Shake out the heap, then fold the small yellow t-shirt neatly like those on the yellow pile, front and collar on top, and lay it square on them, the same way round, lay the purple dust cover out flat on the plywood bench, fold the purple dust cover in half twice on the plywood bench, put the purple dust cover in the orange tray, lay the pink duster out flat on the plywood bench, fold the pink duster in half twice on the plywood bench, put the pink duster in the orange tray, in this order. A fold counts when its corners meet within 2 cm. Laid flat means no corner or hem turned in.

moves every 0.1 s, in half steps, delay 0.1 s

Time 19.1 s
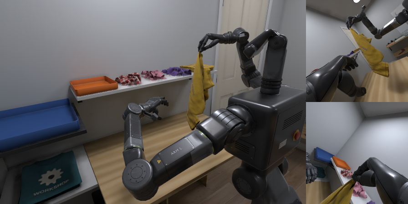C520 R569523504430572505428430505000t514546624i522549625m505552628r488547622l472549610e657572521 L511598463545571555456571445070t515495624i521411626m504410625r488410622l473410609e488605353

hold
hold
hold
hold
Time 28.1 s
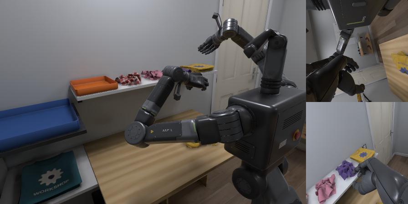C520 R575524528428557539547500588031t511524624i526570629m502570628r487568623l470570611e660536510 L556572472519553582402504520051t515486624i521420626m504420625r488419622l473417611e483597404

R529508502523476493500t502490500i498510498m502511498r500511499l502511498 L513540506482484487500t499500500i500501500m500501500
R528508503524476491500i498504499m501506499r500507499 L513540506482484487500t500502500
R526510504522478490500t502500500 L513542506485484486500
R524510503521478492500i498500499 L513542506485486486500
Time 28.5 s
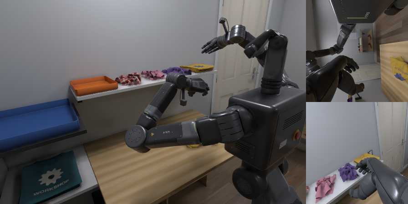C520 R580526529425556536532483593062t513508624i523585626m504584626r487584622l473586609e672541511 L559581474516561577401515508048t515484624i521421626m504421625r488420622l472418609e483601401

R525510501521478492500 L513540506485486486500
R525510501524476491500t501500501 L513540506482484487500
R525510501522476490500 L515540507484484488500
R525512501521476492500t501501501i499500500 L515542507484486488500
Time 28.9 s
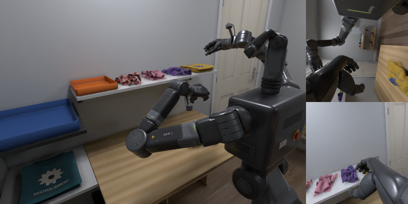C520 R585528529423555532515466593062t514508624i522584626m504585626r487585621l473586609e682548511 L561590475513569571403525494049t515485624i521421626m504421625r488420622l472418609e484605400

R523512500521478492500 L516540508484486488500
R522514502523478493500 L515540507482484487500
R521512501523478493500 L514542508483484485500
R521512501521476492500 L514542508485484486500
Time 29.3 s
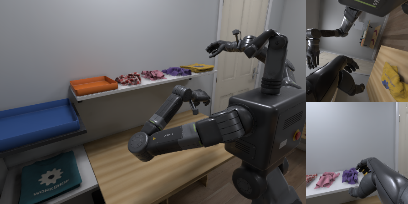C520 R590531530421555529498451587061t515509624i521584626m504585626r487585621l473586609e693556509 L564599476513576564407532481050t515485624i521421626m504421625r488420622l472418609e486609400

R520512498522476490500 L516540508484486488500
R522514499522478490500 L516540508484486488500
R519516500521478492500 L515542509484484488500
R519516500521476492500 L515542509483484485500
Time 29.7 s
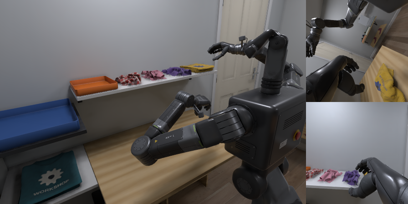C520 R594534530421556525481439577060t515509624i521584626m504585626r487585621l473586609e703563505 L568608478514581556413538467050t515485624i521421626m504421625r488420622l472418609e488614401

R517516499522476490500 L515542509483484485500
R517514499521476492500 L515540509484484488500
R515514498523476493500 L515542509486482492500
R517516499522476495500 L515542509487480494500
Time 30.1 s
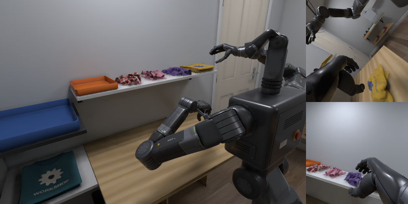C520 R598537529420557520465430562060t515509624i521584626m504585626r487585621l473586609e710569500 L571617480516586548422540453050t515485624i521421626m504421625r488420622l472418609e492621402

R515518498522478495500 L518542509486478496500
R515518498524476496500 L520540510485476498500
R515518498524476496500 L522542511487476499500
R515518498524476496500 L522542511487476499500
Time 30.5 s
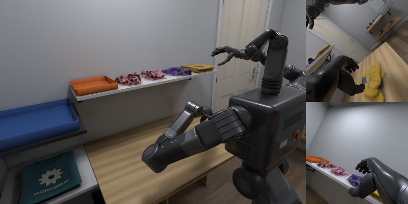C520 R601541529419557516454423543060t515509624i521584626m504585626r487585621l473586609e716572495 L575626482511590541431537437050t515485624i521421626m504421625r488420622l472418609e498627405

R515518498524476496500 L522542511487476499500
R514520497524476496500 L520542512487476499500
R514522497525476494500 L522542514487476499500
R512520496525476494500 L522542514488476497500
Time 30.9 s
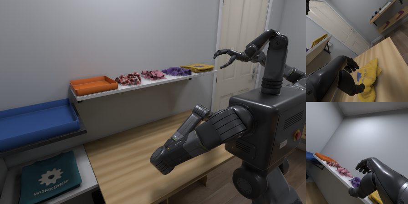C520 R605546529419557512446419522060t515509624i521584626m504585626r487585621l473586609e719575491 L580635485505594533444531423050t515485624i521421626m504421625r488420622l472418609e506634409

R512520496522476495500 L523542512488476497500
R512522496522476495500 L523542512487476499500
R512524496524476496500 L524540515487476499500
R512522496524476496500 L526542516487476499500
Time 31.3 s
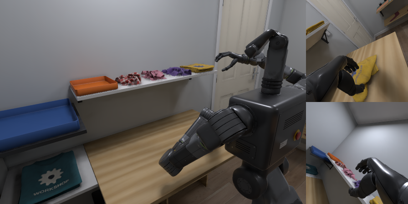C520 R608551528419559508441419499060t515509624i521584626m504585626r487585621l473586609e719576491 L585644487502597525458523412050t515485624i521421626m504421625r488420622l472418609e516641413

R512522496524476496500 L526542516487476499500
R510524495524474496500 L527542514487476499500
R510524495524476496500 L526540516488478497500
R510526495522476495500 L527542517488478497500
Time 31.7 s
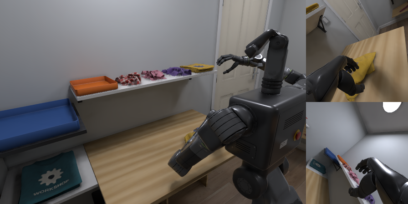C520 R611556527420560504441423475060t515509624i521584626m504585626r487585621l473586609e719577492 L590653490500599516474515404050t515485624i521421626m504421625r488420622l472418609e527645417

R510526495522476495500 L527542517487476499500
R510526495522476495500 L527542517487476499500
R510526495523476493500 L528542515488476497500
R509522494520480494500 L524536515489480498500e539500517
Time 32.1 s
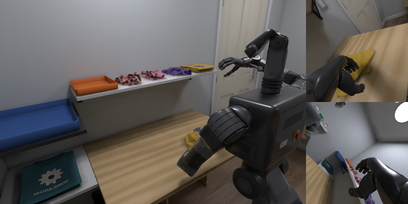C520 R614561526422562500445430454060t515509624i521584626m504585626r487585621l473586609e717577494 L596662493499600505491505401050t515485624i521421626m504421625r488420622l472418609e538648419

R504518493516484496500 L519528511491484499500e524494519
R500510496510490499500 L510514506496490500500e511492516
L503506502
hold
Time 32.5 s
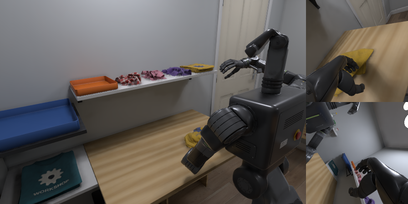C520 R615565525423564499449437442060t515509624i521584626m504585626r487585621l473586609e715578496 L600667495500600500501500400050t515486624i521421626m504421625r488420622l472418609e544648422

L498498499
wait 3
R497498498
R495498497 L496498500
hold
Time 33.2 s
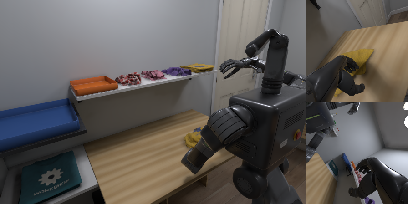C520 R615565525423564499449437442060t515509624i521584626m504585626r487585621l473586609e715578496 L600667495500600500501500400050t515485624i521421626m504421625r488420622l472418609e544648422

hold
R497498498
hold
L498500499t500498500i500502500m500501500r500502500l500502500
L500506496t500496500
L504514490t500499500r500501500
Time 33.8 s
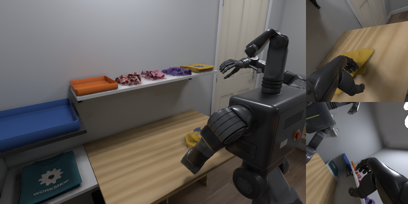C520 R615565525423564499449437442060t515509624i521584626m504585626r487585621l473586609e715578496 L600667495500600500501500400049t515485624i521421626m504421625r488420622l472419609e543648422

L505520489m500501500r500501500
L502526489t500501500
L499528495
L498528499
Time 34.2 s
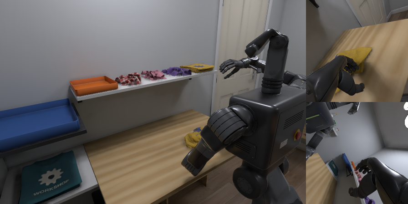C520 R615565525423564499449437442060t515509624i521584626m504585626r487585621l473586609e715578496 L600671494500600500501500400046t515484624i521423626m504423625r488422622l472420609e544649420

L498522511
L497518520
L497510528e499490521
L497504528e494484529
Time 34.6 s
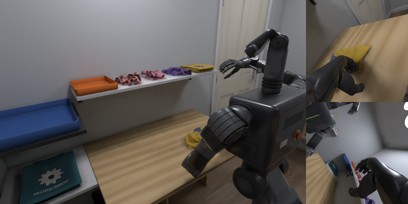C520 R615565525423564499449437442060t515509624i521584626m504585626r487585621l473586609e715578496 L600677496500600500501500400046t515484624i521423626m504423625r488422622l472420609e544650419

L496498530e488478535
L497498531e487472537
L497498528e488474535
L497498520e491478527
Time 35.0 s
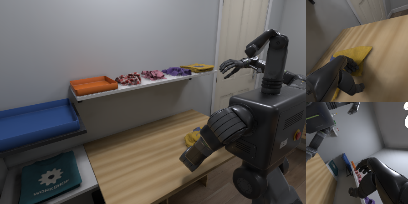C520 R615565525423564499449437442060t515509624i521584626m504585626r487585621l473586609e715578496 L600677502500600500501500400046t515484624i521423626m504423625r488422622l472420609e542645426

L498498511
L498498503
hold
hold
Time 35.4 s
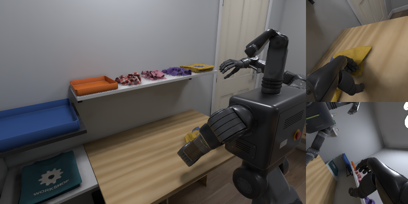C520 R615565525423564499449437442060t515509624i521584626m504585626r487585621l473586609e715578496 L600677505500600500501500400046t515484624i521423626m504423625r488422622l472420609e540642429

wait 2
L498500499
L498504499
L498506499
L498506499
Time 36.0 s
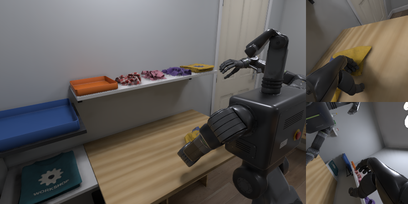C520 R615565525423564499449437442060t515509624i521584626m504585626r487585621l473586609e715578496 L600678505500600500501500400046t515484624i521423626m504423625r488422622l472420609e540643429

L498504499
L499504497
L499504497
L498506499
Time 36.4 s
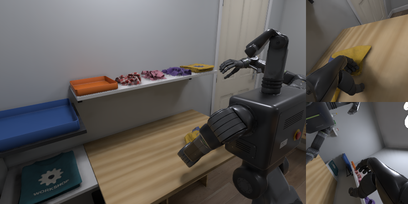C520 R615565525423564499449437442060t515509624i521584626m504585626r487585621l473586609e715578496 L600679505500600500501500400046t515484624i521423626m504423625r488422622l472420609e540643428

L498506499
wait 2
Lt500499500i500501500r500503500l500504500
Lt500493499i500504499m500502500r500506500l500507500
Lt500499500i500501500m500499500r500502500l500502500
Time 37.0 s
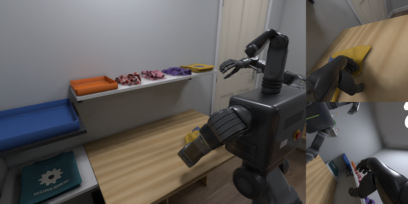C520 R615565525423564499449437442060t515509624i521584626m504585626r487585621l473586609e715578496 L600679505500600501501501400046t515484624i521423626m504423625r488423622l472421609e540643428

Lt500492499i500505499m500502500r500504500l500504500
Lt500501500i501500500m500501500r500501500l501500500
Lt500499500m500500501r500502500l501502500
Lt500493499i500504500m500502500r500502500l500502500
Lt500499501i500502501m500503501r500499500l500499500
Lt500495500i500502500m500501500r500501500l500501500
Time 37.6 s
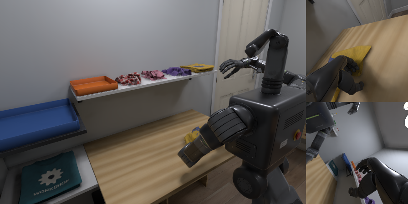C520 R615565525423564499449437442060t515509624i521584626m504585626r487585621l473586609e715578496 L600679505500600501501501400038t515478624i521426625m504425625r488428622l473426609e540643428

L498506496t500504501i500501500m500501500r500498500l500498500
Lt500500501i500503500m500503500r500502500l500502500
Lt500497499m500501500r500504500l500504500
Lt501488497i500506499m500503499
Lt500500499i500503500m500502500r499500500l500500501
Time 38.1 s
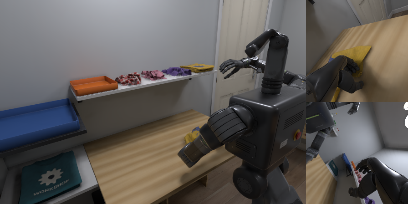C520 R615565525423564499449437442060t515509624i521584626m504585626r487585621l473586609e715578496 L600679505500600501501501400033t515476625i521428625m504428625r488430622l472428609e540643428

L498504496t500501501i500504500m500504501r500501500l500501500
hold
Lt500498500i500501500m500499500r500503500l500503500
Lt500500501i500501500m500501500r500501500l501500500
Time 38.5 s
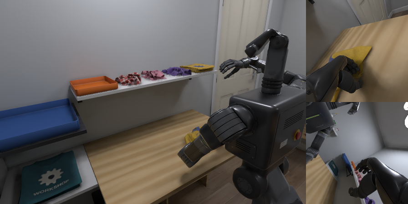C520 R615565525423564499449437442060t515509624i521584626m504585626r487585621l473586609e715578496 L600679505500600501501501400027t515474624i521431625m504432625r488432622l472430609e540643428

Lt499500500r500503500l500503500
Lt500494499i500504500m500502500r500504500l500504500
Lt500498500m500503500r500501500l500501500
Lt501495499i500502500m500501500r500502500l500502500
Lt500502500i500501500r500499500l500499500
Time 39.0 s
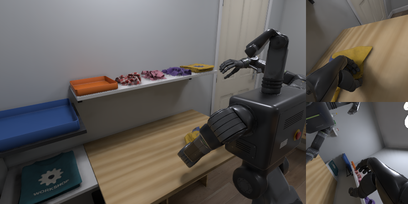C520 R615565525423564499449437442060t515509624i521584626m504585626r487585621l473586609e715578496 L600679505500600501501501400021t515469624i521433625m504433625r488436622l472434609e540643428

Lt500498500i500502500m500501500r500502500l500502500
Lt500493499i500505499m500502500r500503500l500503500
Lt500499500i500504500m500503500r500501500l500501500
Lt500497499i500503499m500501500r500502500l500502500
L498506499t501491497i500506498m500503499r500502500l500502500
Lt502483494i500510497m500504499r500503500l500503500
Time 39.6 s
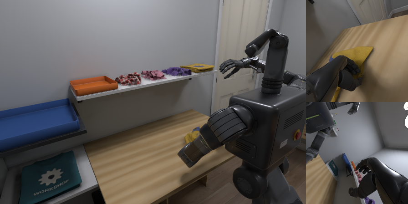C520 R615565525423564499449437442060t515509624i521584626m504585626r487585621l473586609e715578496 L600679505500600501501501400015t515466623i521437625m504436625r488438622l472436609e540643428

L498504496t502484494m500504499
Lt501490496
L498504496i499506498m500502499r500501500l500501500
Lm500502500
Lt501492497i499507498r500501500l500501500
Lr500501500l500501500
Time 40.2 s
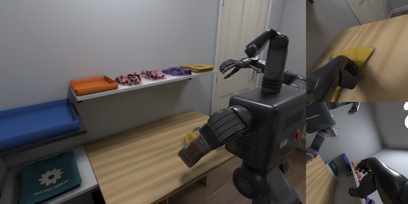C520 R615565525423564499449437442060t515509624i521584626m504585626r487585621l473586609e715578496 L600680505500600501501501400000t516455620i521441624m504441623r488441622l472439609e540643428

Lm500502500r500501500l500501500
Lt501492497i500508498r500502500l500502500
hold
Lt501491497i500509498
R500500500498500499500 L496494491500500500500m500502499r500501500l500501500
R502502501 L494480480503502499500t501490496i499509497r500501500
R503504502497502498500 L487458471507502500500i499510497m500502500r500502500l500502500
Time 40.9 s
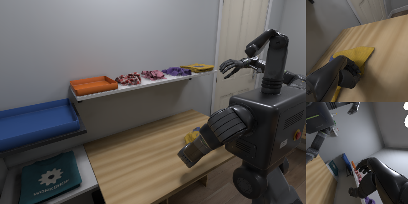C520 R615565525423564498449437442060t515509624i521584626m504585626r487585621l473586609e715578496 L599679504500600501501501400000t516454621i521441625m504443623r488444622l472442609e540643428

R503504502495502497500 L481438465512504500500t502490496m500502500
R503506502494502499500 L478428468512504500500
R502508501494502499500 L472426473512504500500t502489495i499511496m500502499r500501500
R502508501494504499500 L470426480512504500500t502488495m500503499r500501500l500501500e462484500
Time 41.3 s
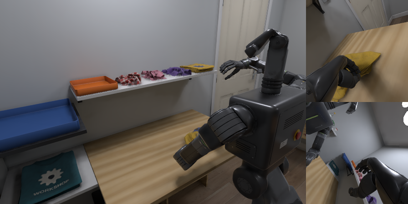C520 R616567526424565497447435445060t515509624i521584626m504585626r487585621l473586609e715578496 L596667498500600509498509400000t515454621i521442625m504444624r488445622l472444609e534644424

R500510500492504498500 L469428481510506499500
R500510500492504498500 L468428483510506499500i500511496
R500510500494504499500e502510497 L465426484510504499500e484490500
R500510500494502499500 L464426485512504500500r500501500e468480502
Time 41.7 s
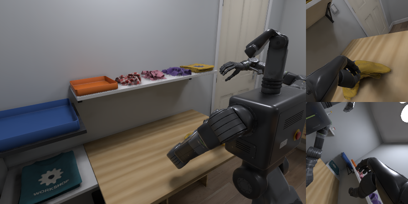C520 R616569526425566496445433450060t515509624i521584626m504585626r487585621l473586609e716578494 L590652495501599517495517402000t515454621i521442625m504444624r488446622l472444609e526641424

R498512499494502499500 L464426485511504497500e462472505
R498510499494504499500 L463424487513504498500
R498512499494504499500 L466424486510504499500
R500510500494502499500e500510496 L466426486510506499500i499512496
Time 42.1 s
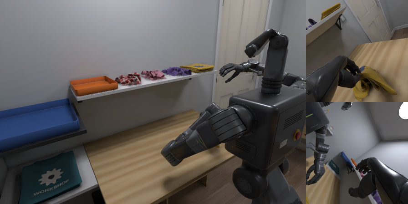C520 R617572527425566494443431455060t515509624i521584626m504585626r487585621l473586609e717579493 L583637492503597525492525404000t515454621i521442625m504446623r488447622l472444609e519636424

R500510500494502499500e501510498 L465424488512506500500
R498512499493504496500e502506497 L465426488512504500500
R498512499493504496500e503504495 L467424489511504497500t502488495l500501500
R498512499494504499500e503504495 L467424489511504497500
